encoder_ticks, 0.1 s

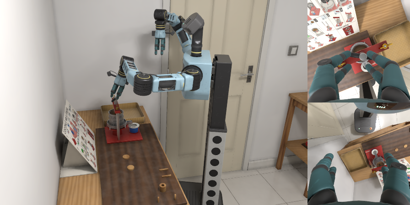R joints 152 43 -99 113 -35 104 163, 281 -132 526, 0 0 -100, 0 100 0, 112, tips 19 -66 131, 19 66 131, -19 66 131, -19 -66 131. L joints 93 37 -86 105 -104 87 -24, 520 103 299, 33 -2 -94, -4 -100 1, 34, tips 19 25 131, 19 -25 131, -19 -26 131, -19 25 131. Torso joints 775. Base. Camera 87 1698 967, 11 -91 -40, -99 -13 1
3774,2541,925,3333,1647,3226,3903,112,19,-66,131,19,66,131,-19,66,131,-19,-66,131,3108,2471,1073,3245,869,3034,1771,34,19,25,131,19,-25,131,-19,-26,131,-19,25,131,775,0,0,2048

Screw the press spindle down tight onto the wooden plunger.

3774,2542,925,3336,1647,3224,3904,112,19,-66,131,19,66,131,-19,66,131,-19,-66,131,3115,2371,1068,3118,911,3135,2069,34,19,25,131,19,-25,131,-19,-26,131,-19,25,131,776,0,0,2048
